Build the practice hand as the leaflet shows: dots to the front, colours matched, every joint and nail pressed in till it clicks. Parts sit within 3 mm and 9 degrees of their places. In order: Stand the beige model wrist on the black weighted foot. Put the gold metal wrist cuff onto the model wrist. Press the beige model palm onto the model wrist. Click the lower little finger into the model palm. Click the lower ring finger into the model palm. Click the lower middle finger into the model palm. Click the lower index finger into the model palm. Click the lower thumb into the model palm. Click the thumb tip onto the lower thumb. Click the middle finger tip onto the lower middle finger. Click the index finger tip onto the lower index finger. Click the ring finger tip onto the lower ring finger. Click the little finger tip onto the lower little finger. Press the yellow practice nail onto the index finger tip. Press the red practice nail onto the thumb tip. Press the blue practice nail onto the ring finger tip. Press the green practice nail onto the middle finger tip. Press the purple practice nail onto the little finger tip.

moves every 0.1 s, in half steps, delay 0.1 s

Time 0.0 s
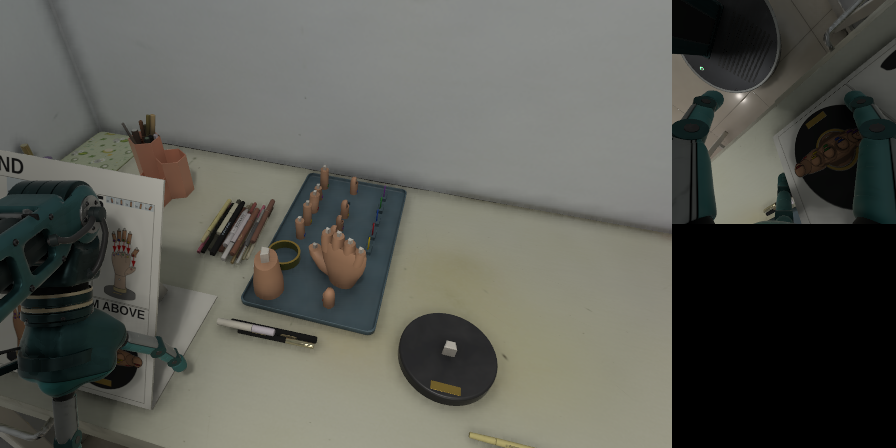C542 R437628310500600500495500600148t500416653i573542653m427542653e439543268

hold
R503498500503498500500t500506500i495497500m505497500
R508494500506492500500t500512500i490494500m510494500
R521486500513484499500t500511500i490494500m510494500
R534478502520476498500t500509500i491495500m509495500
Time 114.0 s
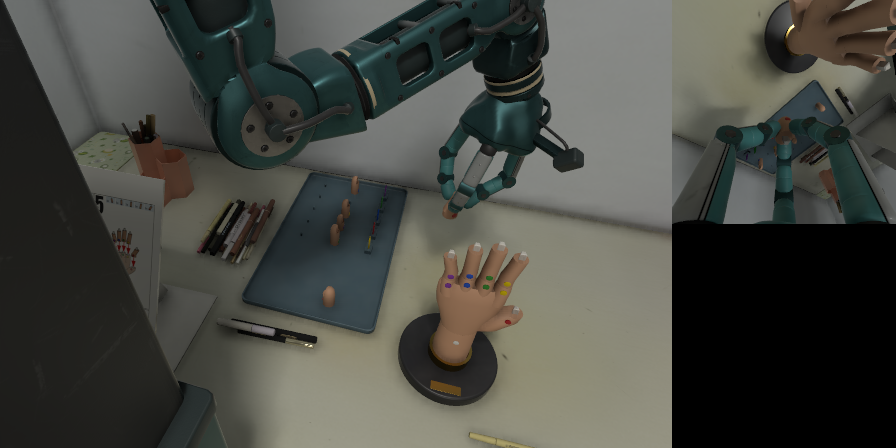C542 R549588361476597496403476498013t500487651i514508652m487508652e488542334

R577474397495550509500i471485479m529485479
R562484402495546509500i471485479m529485479
R542496414493542508500t500519489i471485479m529485479
R520508433494534506500i471485479m529486479
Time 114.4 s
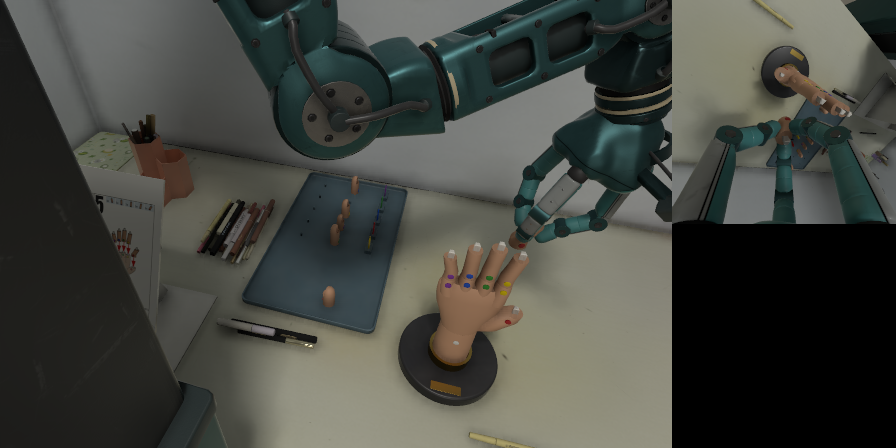C542 R564583340469595503410470531013t500487651i514508652m487508652e503538331

R504516452495526504500i471485479m529486479
R489528471496520502500i471485479m529486479
R482538483496516502500i470485479m529486479
R484538491497510501500i470485479m529486480
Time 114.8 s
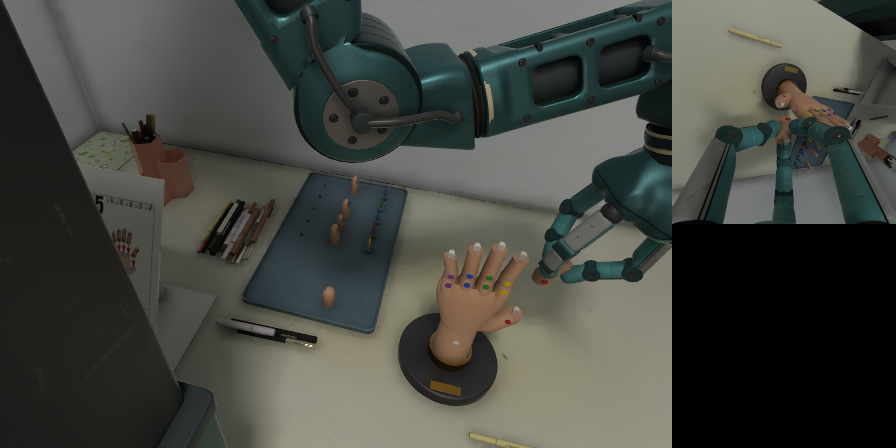C542 R566586329466594507420467550013t500487651i514508652m487508652e506536328

R493526496498506499500i470485479m529486480
R497516498i470485479m529486479
R500508500i470485479m529486479
R500504500i470485479m529486479
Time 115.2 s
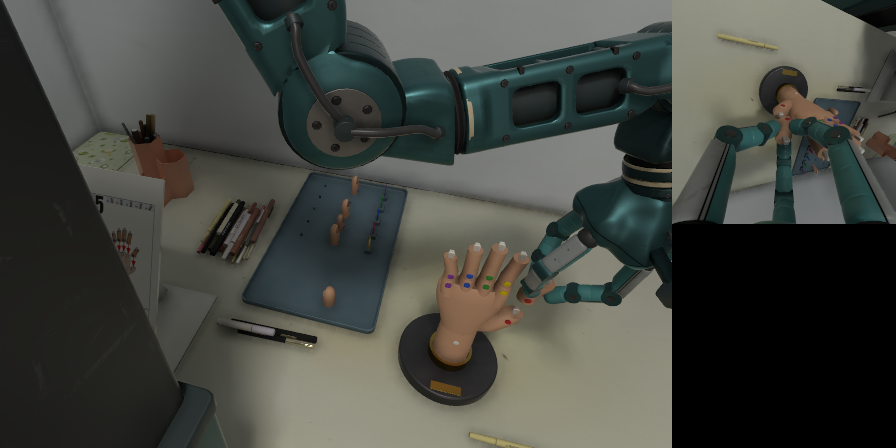C542 R564592328466594508423468555013t500487651i513508652m487508652e504537327

Ri470485479m529486480
Ri470485479m529486480
Ri470485479m529486479
Ri470485479m529486479
Ri470486479m529486479
Ri470486479m529486479
R499502502502498501500i470486479m529486479
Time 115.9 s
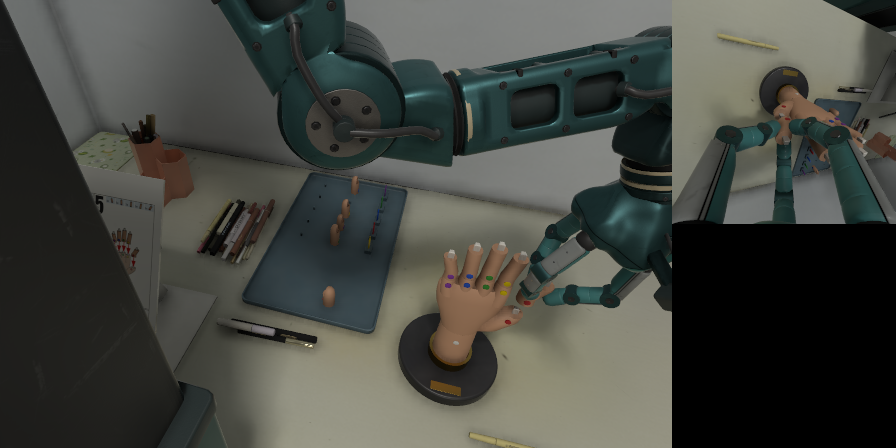C542 R564593328466594508423468555013t500487651i513508652m487508652e504537327

R496504502502496501500i470486479m529486479
R496504502502494501500i470486479m529486479
R496504502502496501500i470486479m529486479
R499506502502498501500i470486479m530486479
